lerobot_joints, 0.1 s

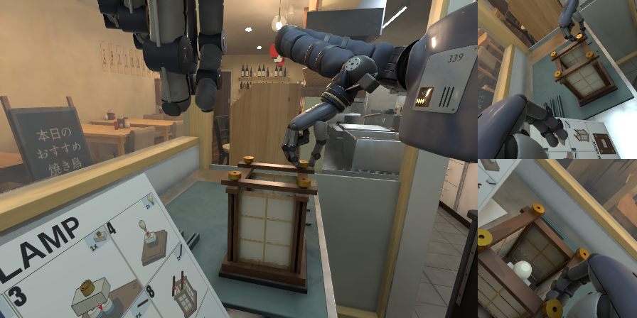R joints 107 21 -111 142 57 -88 125, 358 -44 239, 0 1 -100, 100 1 0, 18, tips 15 29 125, 23 61 125, 6 63 126, -10 40 57, -21 41 52. L joints 88 60 -65 72 119 -102 -69, 521 370 384, 0 0 -100, 0 100 0, 20, tips 15 -29 124, 24 -65 125, 6 -64 125, -10 -40 66, -21 -39 60. Torso joints 761. Base. Camera 482 520 380, 4 -97 -24, -100 -5 2
{"right_j1.pos": 107.4, "right_j2.pos": 20.8, "right_j3.pos": -110.9, "right_j4.pos": 141.9, "right_j5.pos": 56.7, "right_j6.pos": -87.6, "right_j7.pos": 125.0, "right_grip.pos": 18, "right_thumb_x.pos": 14.7, "right_thumb_y.pos": 29.4, "right_thumb_z.pos": 124.5, "right_index_x.pos": 23.4, "right_index_y.pos": 61.5, "right_index_z.pos": 125.4, "right_middle_x.pos": 6.1, "right_middle_y.pos": 62.8, "right_middle_z.pos": 125.5, "right_ring_x.pos": -9.6, "right_ring_y.pos": 40.4, "right_ring_z.pos": 57.4, "right_little_x.pos": -21.4, "right_little_y.pos": 40.6, "right_little_z.pos": 52.0, "left_j1.pos": 88.3, "left_j2.pos": 60.4, "left_j3.pos": -64.8, "left_j4.pos": 72.0, "left_j5.pos": 118.8, "left_j6.pos": -102.1, "left_j7.pos": -69.0, "left_grip.pos": 21, "left_thumb_x.pos": 14.8, "left_thumb_y.pos": -29.2, "left_thumb_z.pos": 124.1, "left_index_x.pos": 23.6, "left_index_y.pos": -64.6, "left_index_z.pos": 125.2, "left_middle_x.pos": 6.5, "left_middle_y.pos": -64.2, "left_middle_z.pos": 125.1, "left_ring_x.pos": -9.8, "left_ring_y.pos": -40.3, "left_ring_z.pos": 66.1, "left_little_x.pos": -21.4, "left_little_y.pos": -39.1, "left_little_z.pos": 59.6, "t1.pos": 760.8, "forward.pos": 0.0, "left.pos": 0.0, "turn_left.pos": 0.0}

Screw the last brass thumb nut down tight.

{"right_j1.pos": 104.8, "right_j2.pos": 13.0, "right_j3.pos": -107.2, "right_j4.pos": 135.8, "right_j5.pos": 68.8, "right_j6.pos": -100.3, "right_j7.pos": 144.5, "right_grip.pos": 3, "right_thumb_x.pos": 17.4, "right_thumb_y.pos": 44.6, "right_thumb_z.pos": 120.1, "right_index_x.pos": 22.4, "right_index_y.pos": 54.9, "right_index_z.pos": 123.4, "right_middle_x.pos": 6.0, "right_middle_y.pos": 55.8, "right_middle_z.pos": 122.7, "right_ring_x.pos": -9.7, "right_ring_y.pos": 40.6, "right_ring_z.pos": 57.3, "right_little_x.pos": -21.3, "right_little_y.pos": 41.3, "right_little_z.pos": 51.3, "left_j1.pos": 88.3, "left_j2.pos": 60.4, "left_j3.pos": -64.8, "left_j4.pos": 72.1, "left_j5.pos": 118.8, "left_j6.pos": -102.1, "left_j7.pos": -68.9, "left_grip.pos": 21, "left_thumb_x.pos": 14.7, "left_thumb_y.pos": -29.1, "left_thumb_z.pos": 124.5, "left_index_x.pos": 23.3, "left_index_y.pos": -64.5, "left_index_z.pos": 125.7, "left_middle_x.pos": 6.5, "left_middle_y.pos": -64.1, "left_middle_z.pos": 125.1, "left_ring_x.pos": -9.9, "left_ring_y.pos": -40.2, "left_ring_z.pos": 65.3, "left_little_x.pos": -20.8, "left_little_y.pos": -39.2, "left_little_z.pos": 59.1, "t1.pos": 760.8, "forward.pos": -0.1, "left.pos": 0.1, "turn_left.pos": 0.0}
